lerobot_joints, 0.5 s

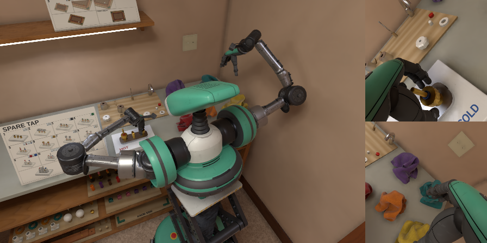R joints 51 108 11 112 113 -98 25, 331 -372 388, 0 0 -100, 100 0 0, 96, tips 15 -12 123, 21 106 124, 4 106 125, -13 107 122, -28 104 102. L joints 113 64 -103 131 67 -59 49, 454 125 78, 0 0 -100, -90 43 0, 44, tips 15 -17 124, 24 -76 125, 6 -76 126, -10 -40 66, -22 -39 60. Torso joints 211. Base. Camera -436 380 920, 65 -39 -66, -51 -86 0
{"right_j1.pos": 51.5, "right_j2.pos": 107.9, "right_j3.pos": 11.0, "right_j4.pos": 112.4, "right_j5.pos": 112.7, "right_j6.pos": -97.5, "right_j7.pos": 24.7, "right_grip.pos": 100, "right_thumb_x.pos": 15.0, "right_thumb_y.pos": -12.1, "right_thumb_z.pos": 123.1, "right_index_x.pos": 21.1, "right_index_y.pos": 105.7, "right_index_z.pos": 124.2, "right_middle_x.pos": 4.0, "right_middle_y.pos": 106.3, "right_middle_z.pos": 125.3, "right_ring_x.pos": -12.5, "right_ring_y.pos": 106.7, "right_ring_z.pos": 121.6, "right_little_x.pos": -28.2, "right_little_y.pos": 104.4, "right_little_z.pos": 102.2, "left_j1.pos": 113.0, "left_j2.pos": 64.2, "left_j3.pos": -102.6, "left_j4.pos": 131.4, "left_j5.pos": 66.7, "left_j6.pos": -59.3, "left_j7.pos": 49.2, "left_grip.pos": 46, "left_thumb_x.pos": 14.9, "left_thumb_y.pos": -17.4, "left_thumb_z.pos": 124.1, "left_index_x.pos": 23.6, "left_index_y.pos": -76.1, "left_index_z.pos": 125.5, "left_middle_x.pos": 5.7, "left_middle_y.pos": -76.1, "left_middle_z.pos": 125.8, "left_ring_x.pos": -9.8, "left_ring_y.pos": -40.3, "left_ring_z.pos": 65.7, "left_little_x.pos": -21.5, "left_little_y.pos": -39.2, "left_little_z.pos": 59.5, "t1.pos": 210.7, "forward.pos": 0.0, "left.pos": 0.0, "turn_left.pos": 0.0}

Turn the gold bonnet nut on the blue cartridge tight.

{"right_j1.pos": 51.4, "right_j2.pos": 107.9, "right_j3.pos": 11.0, "right_j4.pos": 112.4, "right_j5.pos": 112.7, "right_j6.pos": -97.5, "right_j7.pos": 24.8, "right_grip.pos": 100, "right_thumb_x.pos": 14.9, "right_thumb_y.pos": -12.0, "right_thumb_z.pos": 123.1, "right_index_x.pos": 21.1, "right_index_y.pos": 105.6, "right_index_z.pos": 124.3, "right_middle_x.pos": 3.9, "right_middle_y.pos": 106.3, "right_middle_z.pos": 125.3, "right_ring_x.pos": -12.6, "right_ring_y.pos": 106.7, "right_ring_z.pos": 121.6, "right_little_x.pos": -28.2, "right_little_y.pos": 104.3, "right_little_z.pos": 102.2, "left_j1.pos": 113.0, "left_j2.pos": 64.2, "left_j3.pos": -102.6, "left_j4.pos": 131.4, "left_j5.pos": 66.8, "left_j6.pos": -59.3, "left_j7.pos": 49.1, "left_grip.pos": 31, "left_thumb_x.pos": 15.0, "left_thumb_y.pos": -23.8, "left_thumb_z.pos": 124.2, "left_index_x.pos": 23.6, "left_index_y.pos": -67.4, "left_index_z.pos": 125.5, "left_middle_x.pos": 6.6, "left_middle_y.pos": -67.5, "left_middle_z.pos": 125.0, "left_ring_x.pos": -9.9, "left_ring_y.pos": -40.2, "left_ring_z.pos": 65.1, "left_little_x.pos": -21.4, "left_little_y.pos": -39.1, "left_little_z.pos": 59.7, "t1.pos": 210.7, "forward.pos": 0.0, "left.pos": 0.0, "turn_left.pos": 0.0}
